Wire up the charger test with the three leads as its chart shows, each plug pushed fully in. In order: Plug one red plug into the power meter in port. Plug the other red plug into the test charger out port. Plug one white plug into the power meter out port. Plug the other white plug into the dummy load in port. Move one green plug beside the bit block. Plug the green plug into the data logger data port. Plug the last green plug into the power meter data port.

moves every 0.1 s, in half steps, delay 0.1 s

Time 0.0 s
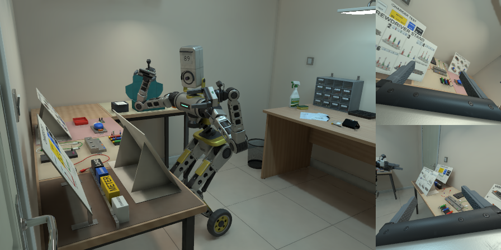C517 R426560717491507401405468506110e410622790 L502570593402510484481460590110e570635611

hold
R500496500 L500498500
R500490500e500490500 L500490500e500490500
R500478500e500480500 L500478500e500478500
R500468500e500468500 L500466500e500468500
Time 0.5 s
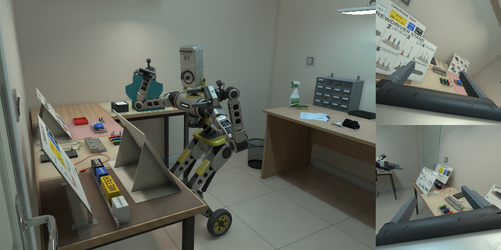C517 R426558717491507401405468506110e410621790 L502569593402510484481460590110e570634611

R500458500e500458500 L500458500e502458499
R500450500e498450501 L500450500e503450498
R500452500e498450501 L500452500e502452499
R500456500e500454500 L500456500e500456500
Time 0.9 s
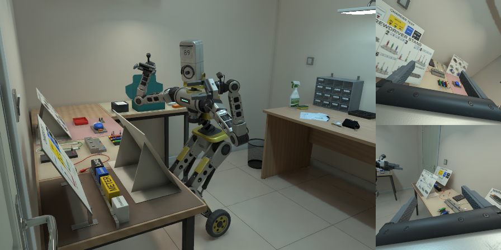C517 R426548717491507401405468506110e409612790 L502559593402510484481460590110e571625610

R500458500e500458500 L500458500e498458501
R500456500e500456500 L500456500e500456500
R500456500e500456500 L500456500e500456500
R500456500e500456500 L500456500e500456500
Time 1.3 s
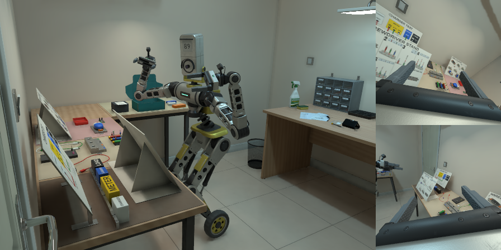C517 R426538717492507401405468506110e409602790 L502549593402510484481460590110e571615610

R500456500e500456500 L500456500e500456500
R500456500e500456500 L500456500e500458500
R500458500e500458500 L500458500e500458500
R500462500e500462500 L500462500e498462501
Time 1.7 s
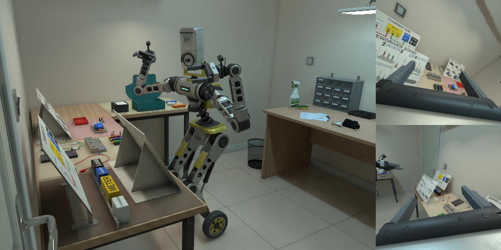C517 R426529717492507401405468506110e409592790 L502540593402510484481460590110e571605610

R500460500e500460500 L500460500e500460500
R500458500e500458500 L500458500e500458500
R500458500e500458500 L500458500e500458500
R500460500e500460500 L500460500e498462501
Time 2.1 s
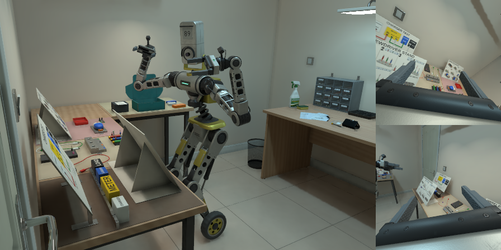C517 R426520717492507401405468506110e409583790 L502531593402510484481460590110e571596610

R500460500e500460500 L500460500e500460500
R500462500e500462500 L500462500e500462500
R500466500e500466500 L500466500e498466501
R500472500e502474499 L500472500e496474505
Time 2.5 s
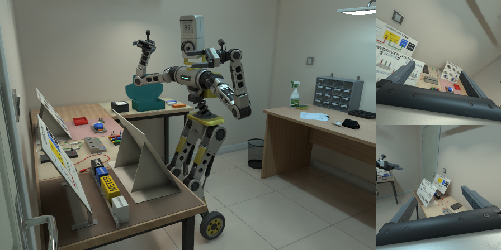C517 R426511717492507401405468506110e409575790 L502522593402510484481460590110e571587610

R500482500e503484498 L500482500e498484504
hold
hold
hold
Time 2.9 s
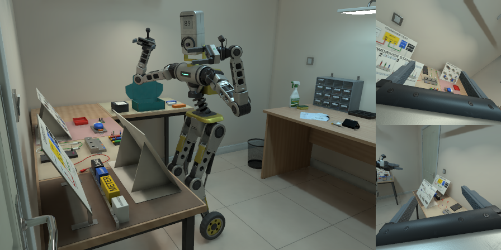C517 R426508717492507401405468506110e410571790 L502519593402510484481460590110e570584611

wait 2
R500500500
R502502499
R500504497504502499500
R500506493508502501500
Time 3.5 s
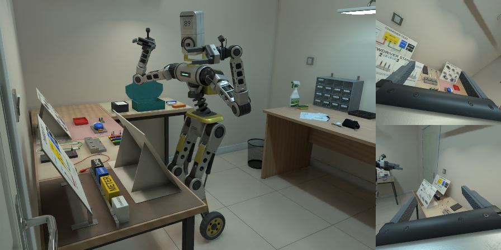C517 R426508717492507401405468506110e410571790 L502519593402510484481460590110e570584611

R500508490511504502500
R498514490514506502500
R495518489518508502500
R490522490521510502500e503462518
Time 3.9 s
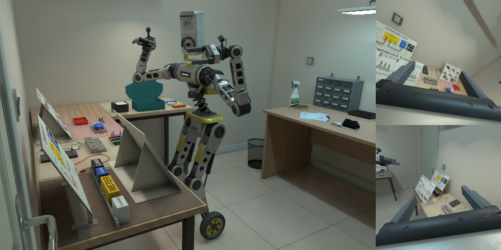C517 R426511715488515402406467506110e409567792 L502519593402510484481460590110e570584611

R487524492523512501500e507460527
R482528498524516500500e511456529
R476532504526518499500e513456530
R471534511526522499500e516458533
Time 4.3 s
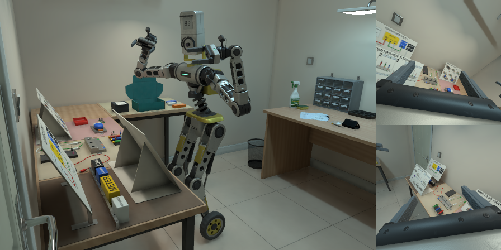C517 R424516713479531407407464509110e410558797 L502519593402510484481460590110e570583611

R465534520527526496500e521460537 Le500500500
R459536529525528494500e526462538
R454536539524532493500e529470541
R452536550523534491500e533474543
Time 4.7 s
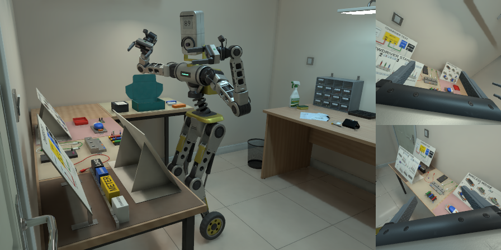C517 R416524717464549421409464519110e415550805 L502519593402510484481460590110e570584611

R452536558519536489500e535482544
R453536565517536486500e538488544
R457538571514536485500e538498540
R461540574512536482500e538504537
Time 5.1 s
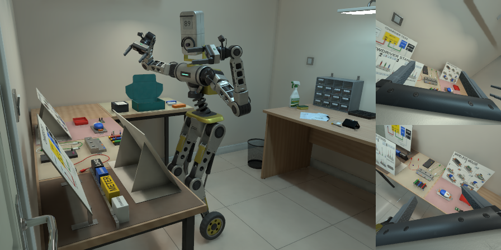C517 R405532729451564441413467538110e423545814 L502519593402510484481460590110e570584611

R467542575509534481500e540510536
R473542573505532479500e535516532
R478544569504530478500
R484546565502528479500
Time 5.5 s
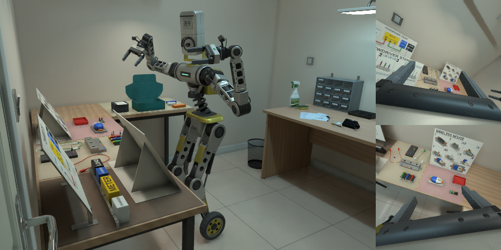C517 R398541745447574458421476557110e431548822 L502519593402510484481460590110e570583611

R490546558501526480500e528524522
R494544548501522480500e519530513 Le503500500
R496540539499518481500e516530509
R498540536496516481500e516532506
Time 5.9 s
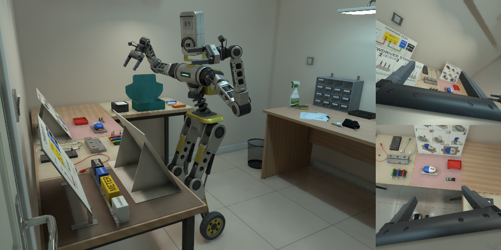C517 R395550757453582468431487571110e437553827 L502519593402510484481460590110e570584611

R501538529497512482500e512530506
R502530520498508487500e510520503
R503524515500506490500e506516501
R501516509500506493500
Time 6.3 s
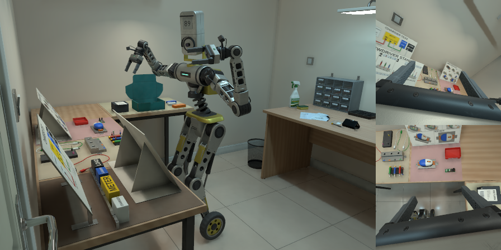C517 R395558764460587471437497577110e440559828 L502519593402510484481460590110e570584611

R501510504499504496500
R501506502
hold
hold
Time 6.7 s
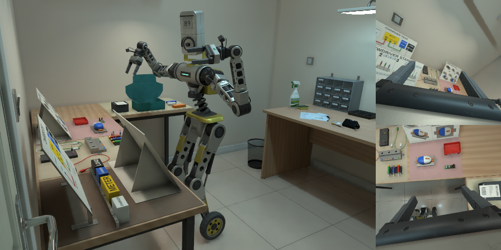C517 R395561765463588471439500579110e440561828 L502519593402510484481460590110e570583611

hold
B500500502
B500500507
B500500514
B500500521
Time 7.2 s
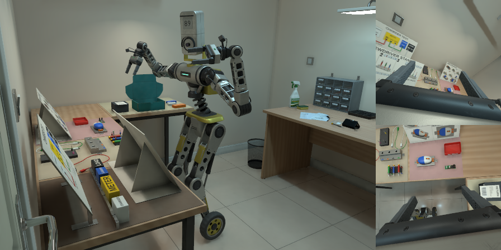C517 R395561764463588471438500579110e440561828 L503519593402510483480460590110e571583611

L502500499 B500500527
B500500533
B500500539
R499500498 B500500545
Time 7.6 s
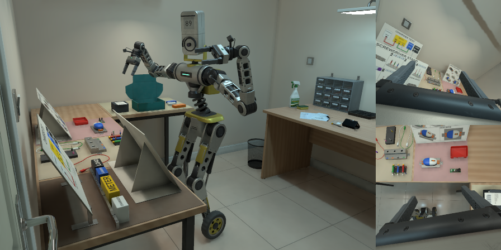C517 R392561754465588468432500573110e432561821 L514519592404510475473460588110e580583616

B500500550
B500500555
L503500501 B500500560
B500500565
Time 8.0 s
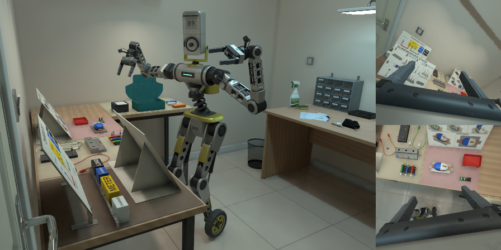C517 R389561735471588464422500562110e418560807 L534519592409510461460460583110e596583626

B500500569
B500500573
B500500576
B500500578
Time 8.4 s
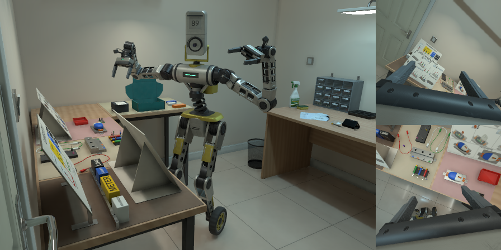C517 R390561708479588458411500545110e403560784 L561519599419510443444460573110e614584644

B500500580
R500500498 B500500582
B500500584
B500500584
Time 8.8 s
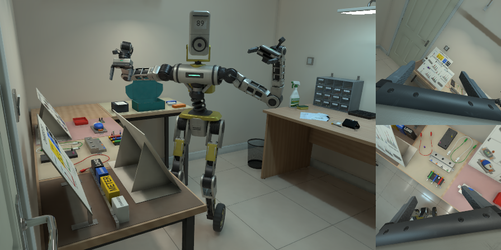C517 R398561677489588454402500522110e392560755 L590519613435510425428460557110e631584670

B500500584
B500500584
B500500584
B500500582
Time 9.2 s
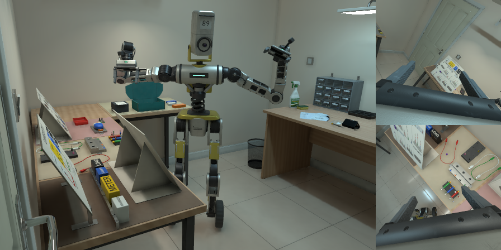C517 R414561648501588453400500496110e389560721 L616519635456510411416460537110e641584700

B500500580
B500500577
B500500575
B500500572
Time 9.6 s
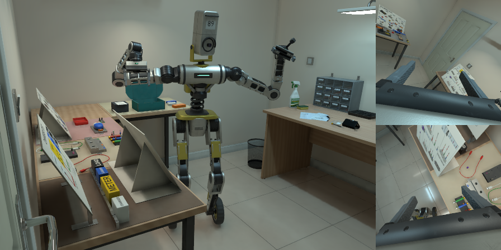C517 R436561625513588455404500472110e394560690 L635519661479510403410460515110e643584731

B500500568
R499498502 B500500563
B500500559
B500500554
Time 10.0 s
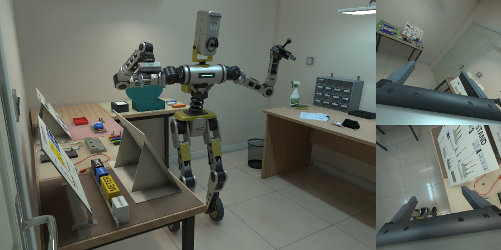C517 R459561610522588459412500453110e404560665 L646519687500510401408460496110e639584757

B500500548
B500500543
L499500498 B500500537
R498500501 B500500531
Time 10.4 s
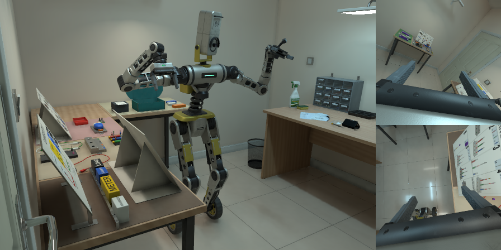C517 R477560602528588462420500440110e414560648 L650519706515510402410460482110e633584774

L501500497 B500500525
B500500519
B500500512
R498500501 L499500498
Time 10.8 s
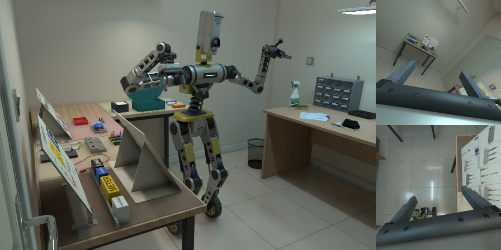C517 R486560599531588465425500434110e420560640 L651519717523510403412460475110e629583784

B503500498
B508500492
R501502497 B515500485
B523500477
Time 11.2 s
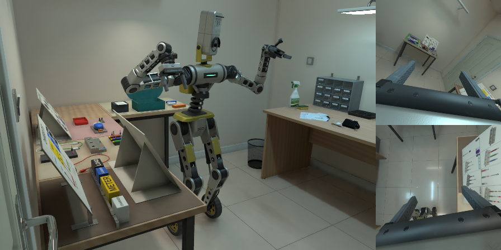C517 R487560599531588464425500434110e421561639 L652519715522510403412460475110e630583782

B530499470
L502502496 B536498463
R499500498 B541498457
L500500497 B547498451
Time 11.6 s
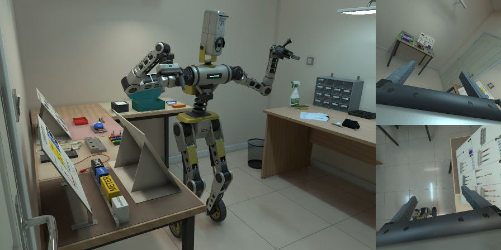C517 R483560592528588462419500441110e421561638 L658519694514510402410460483110e642583762

R500500500 B552498446
L500500497 B557497441
R499502499 B560496437
B564496434
